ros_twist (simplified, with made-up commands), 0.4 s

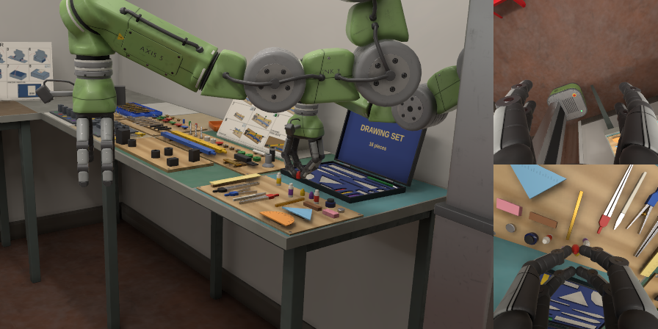R 536 -83 71, 1 0 -100, 90 43 1, 9, tips 18 -12 147, 18 12 147, -18 7 145, -18 -8 145. L 319 531 217, 0 0 -100, 92 -38 0, 126, tips 18 74 147, 18 -74 147, -18 -74 147, -18 74 147. Base. Camera -635 862 495, 80 -53 -26, -55 -84 3

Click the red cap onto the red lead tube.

right_twist: {linear: {x: -0.107, y: -0.035, z: -0.017}, angular: {x: 0.00, y: 0.00, z: 0.00}}
right_gripper: {position: 0.000}
right_thumb: {thumb_x: 0.000, thumb_y: 0.000, thumb_z: 0.000}
right_index: {index_x: 0.000, index_y: 0.000, index_z: 0.000}
right_middle: {middle_x: 0.000, middle_y: 0.000, middle_z: 0.000}
right_ring: {ring_x: 0.000, ring_y: 0.000, ring_z: 0.000}
left_twist: {linear: {x: 0.001, y: 0.000, z: -0.001}, angular: {x: 0.00, y: 0.00, z: 0.00}}
left_gripper: {position: 0.126}
left_thumb: {thumb_x: 0.000, thumb_y: 0.000, thumb_z: 0.000}
left_index: {index_x: 0.000, index_y: 0.000, index_z: 0.000}
left_middle: {middle_x: 0.000, middle_y: 0.000, middle_z: 0.000}
left_ring: {ring_x: 0.000, ring_y: 0.000, ring_z: 0.000}
cmd_vel: {linear: {x: 0.000, y: 0.000}, angular: {z: 0.000}}
